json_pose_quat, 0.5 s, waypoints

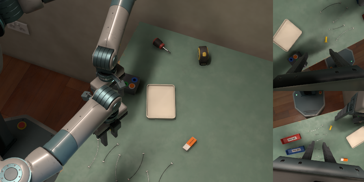R 574 105 179, -4 1 -100, 24 97 0, 36. L 469 268 99, 5 -2 -100, -19 -98 1, 96. Camera 1029 -449 1573, -29 46 -84, 85 53 0
{"right": {"position": [0.574, 0.105, 0.179], "rotation": [0.019, -0.119, -0.993, -0.003], "gripper": 0.036}, "left": {"position": [0.469, 0.268, 0.099], "rotation": [0.008, 0.995, -0.096, 0.028], "gripper": 0.096}}

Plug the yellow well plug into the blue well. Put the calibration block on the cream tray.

{"right": {"position": [0.508, 0.186, 0.127], "rotation": [0.029, -0.166, -0.986, -0.004]}, "left": {"position": [0.425, 0.383, 0.107], "rotation": [0.002, 0.999, 0.054, 0.005]}}
